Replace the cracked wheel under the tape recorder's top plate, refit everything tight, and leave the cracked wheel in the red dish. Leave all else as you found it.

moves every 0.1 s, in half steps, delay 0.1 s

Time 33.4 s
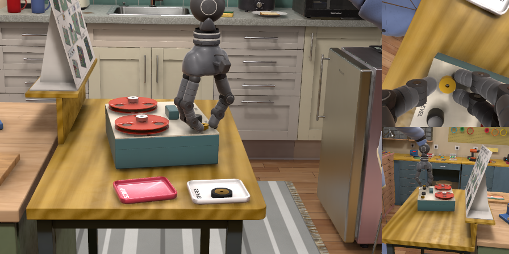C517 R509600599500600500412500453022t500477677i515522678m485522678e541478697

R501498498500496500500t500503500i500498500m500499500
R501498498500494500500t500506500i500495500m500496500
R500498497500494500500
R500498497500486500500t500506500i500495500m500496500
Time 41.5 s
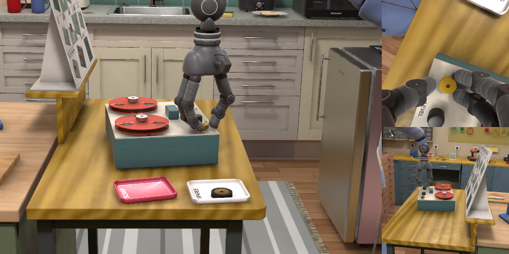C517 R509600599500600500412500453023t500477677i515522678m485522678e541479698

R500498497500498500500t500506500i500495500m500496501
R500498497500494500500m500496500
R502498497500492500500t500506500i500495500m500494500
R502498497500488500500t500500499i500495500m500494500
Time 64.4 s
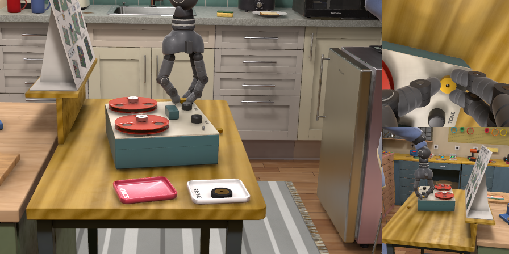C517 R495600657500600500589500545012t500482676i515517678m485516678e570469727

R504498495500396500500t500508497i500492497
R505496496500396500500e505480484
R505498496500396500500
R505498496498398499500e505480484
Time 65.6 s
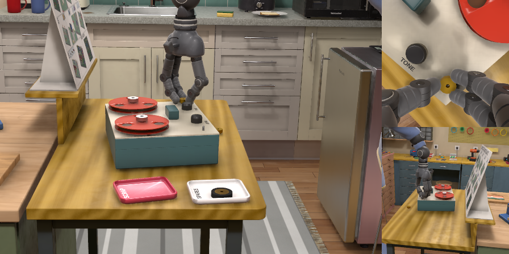C517 R497600657500600500420500560012t500482676i515516678m485516678e573456715

hold
R502498497500502500500t500502499i500498499m500498499
R502498497500504500500t500500499i500501500m500500499e493512512
R502498497500506500500t500499499i500502500m500502500e491522521
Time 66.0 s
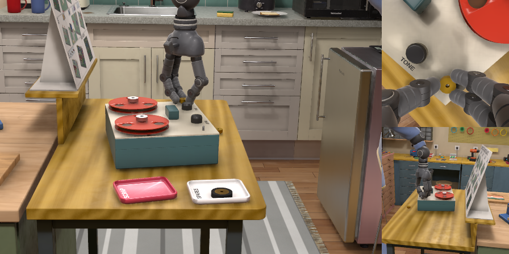C517 R497600657500600500420500560013t500482677i515517678m485517678e574456715

R501498498500508500500t500497500i500502500m500503500e491526525
R500496497500532500500t500496500i500503500m500504500e488540536
R500496497500570500500t500497500i500503500m500503500
R501498496500594500500i500503500m500502500
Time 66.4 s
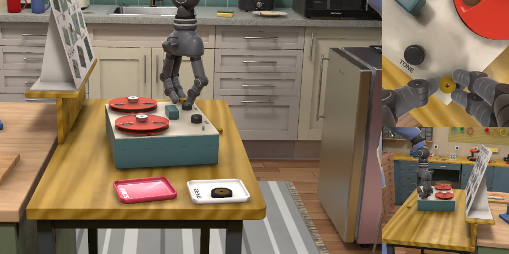C517 R496600657500600500427500568018t500479676i515519678m485520678e572461720

R500496497503602500500t500499500
R499496494503604500500m500501500e488524516
R498496496500604500500
R500498497500604500500e493526520
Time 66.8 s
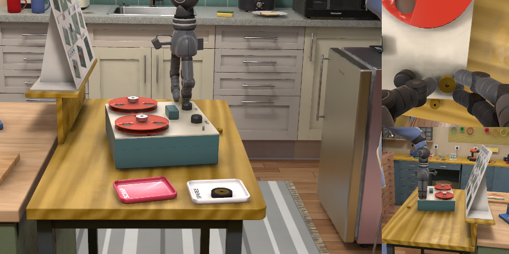C517 R496600657501600500490500599023t500477676i515522678m485522678e570467725

R500498500500604500500
R498498499502602501500
R498498499502602501500e492524517
R500498500500604500500
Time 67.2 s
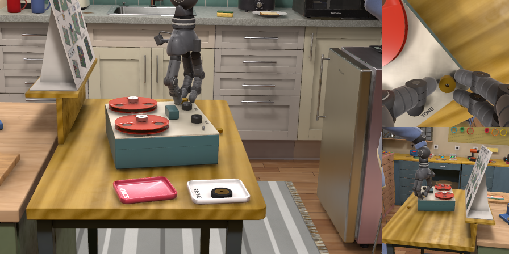C517 R495600657500600499560501580023t500477676i515522678m485522678e569472729

R501496498500602500500e495522514
R502498501500600500500
R501498498500598500500e493520512
R501498498500598500500
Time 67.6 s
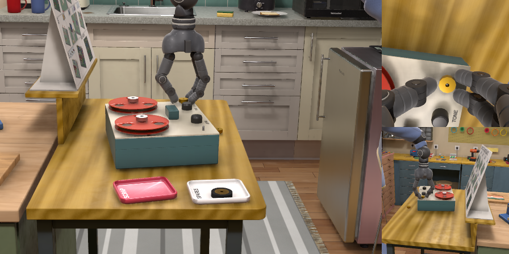C517 R495600657500600499598500519023t500477676i515522678m485522678e568476732

R503496500501598498500
R503498500501598498500e494522511
R502498501500600500500
R503496500502598501500e496518512
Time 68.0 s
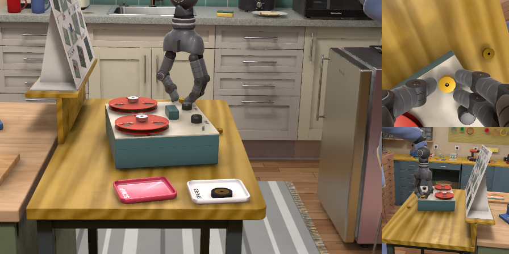C517 R495600658500600500586500450023t500477676i515522678m485522678e567480735

R503496500502598501500
R504498498500598500500e494518508
R504500498500598500500
R504496498500600500500
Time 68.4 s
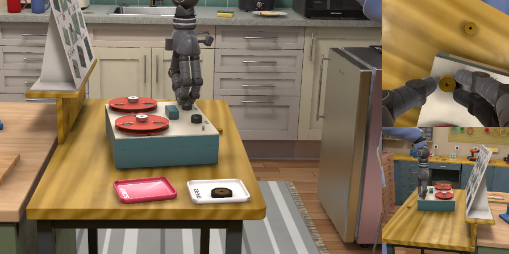C517 R496600658499600500532500405023t500477676i515522678m485522678e566484737

R504496498500600500500e495520509
R505498496500598500500
R505498496500598500500e495516506
R504498495500598500500
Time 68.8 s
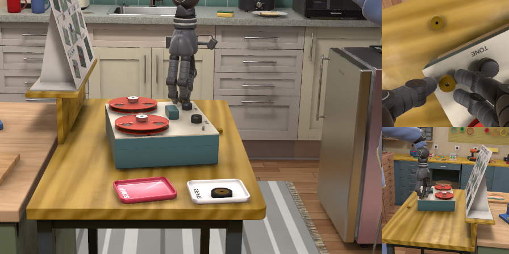C517 R496600658500600500462500408023t500477676i515522678m485522678e566487738

R504498495500598500500
R504500495500598500500e494520505
R501498496500600500500
R501498496500584500500
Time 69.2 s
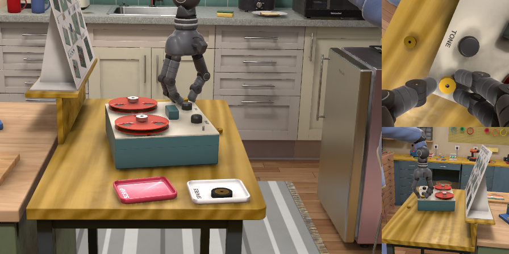C517 R497600658500600500411500455023t500477676i515522678m485522678e564490740

R502498497500548500500e498508503
hold
hold
hold
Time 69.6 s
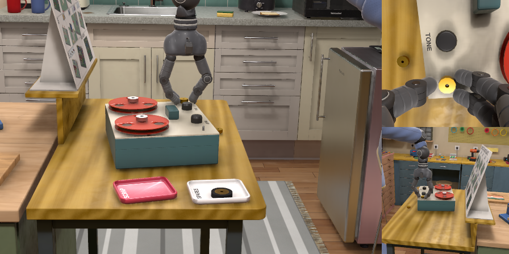C517 R497600658500600500400500493023t500477676i515522678m485522678e564492740

R501498498500496500500t500504500i500495500m500495500e501496498
R501498498500494500500e504486495
R502496497500492500500i500495500e506480492
R502496497500486500500t500504500i500495500m500495500e506482492
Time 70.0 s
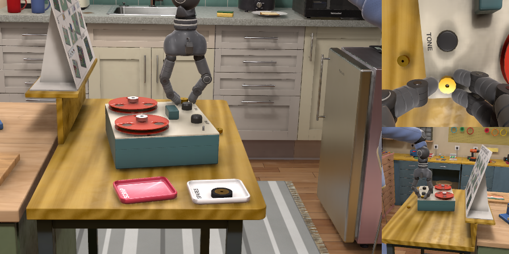C517 R497600658500600500400500491017t500479676i515519678m485519678e564490739

R501498498500456500500t500499500i500495500m500499500
R500498500500422500500t500501500i500498500e505486496
R500498500500406500500t500504498i500497498m500497498
R503498500500402500500t500508497i500495498m500495498e506486495
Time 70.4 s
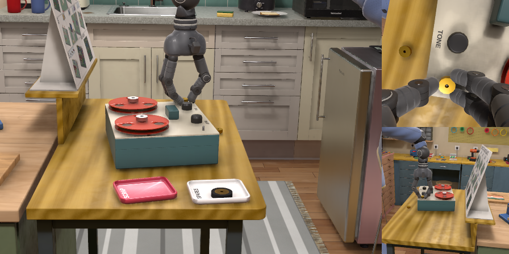C517 R497600658500600500408500461015t500479677i515516679m485517678e565486738

R501498498500400500500t500509497i500494497m500494498
R500496500500400500500e506486495
R498496499500402500500
R500496497500406500500
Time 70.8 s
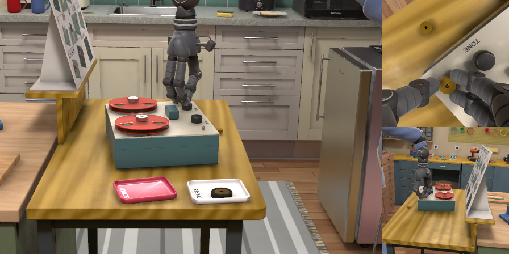C517 R496600658500600500457500410012t500482676i515516678m485517678e567482736

R500496497500408500500i500494498
R500496497500406500500
R498496496500404500500
R498496496499402502500
